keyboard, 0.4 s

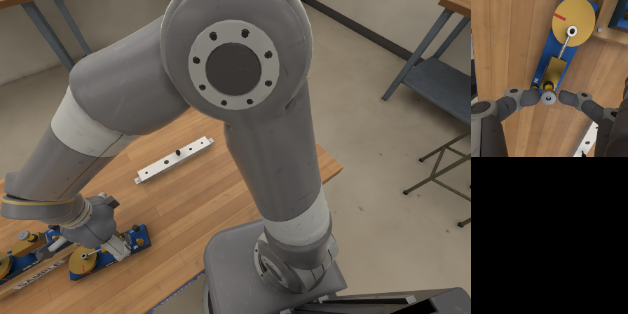R -313 622 149, 0 100 0, -70 0 71, 27, tips 0 -26 158, 30 120 161, 0 24 160, -30 119 161. Base. Camera 720, 0 85 53, 100 0 0

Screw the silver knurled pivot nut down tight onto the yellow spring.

> s1 q46 x1 index 0 2 -1 ring 0 1 -1
